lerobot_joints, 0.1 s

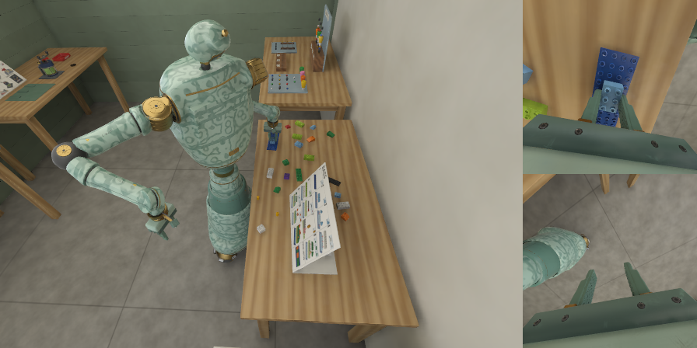R joints 67 93 -92 125 -128 79 164, 281 -432 223, 1 -1 -100, 47 -88 1, 50. L joints -50 -9 41 118 53 -84 -70, -10 405 32, 1 2 -100, -78 -62 -2, 31. Torso joints 438. Base. Camera 900 -456 1087, -52 42 -74, 66 75 -3
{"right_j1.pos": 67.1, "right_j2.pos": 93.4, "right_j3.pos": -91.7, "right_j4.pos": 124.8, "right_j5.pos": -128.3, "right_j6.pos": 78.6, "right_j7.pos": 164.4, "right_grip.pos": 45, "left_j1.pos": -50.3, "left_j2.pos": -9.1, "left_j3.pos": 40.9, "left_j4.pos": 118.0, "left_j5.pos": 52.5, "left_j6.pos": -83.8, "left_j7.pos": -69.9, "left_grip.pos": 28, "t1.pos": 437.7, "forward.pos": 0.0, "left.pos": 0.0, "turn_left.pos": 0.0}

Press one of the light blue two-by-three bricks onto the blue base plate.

{"right_j1.pos": 67.1, "right_j2.pos": 93.4, "right_j3.pos": -91.7, "right_j4.pos": 124.8, "right_j5.pos": -128.3, "right_j6.pos": 78.5, "right_j7.pos": 164.4, "right_grip.pos": 45, "left_j1.pos": -50.0, "left_j2.pos": -8.9, "left_j3.pos": 40.8, "left_j4.pos": 117.3, "left_j5.pos": 52.3, "left_j6.pos": -83.3, "left_j7.pos": -70.2, "left_grip.pos": 1, "t1.pos": 437.8, "forward.pos": 0.1, "left.pos": -0.1, "turn_left.pos": 0.0}
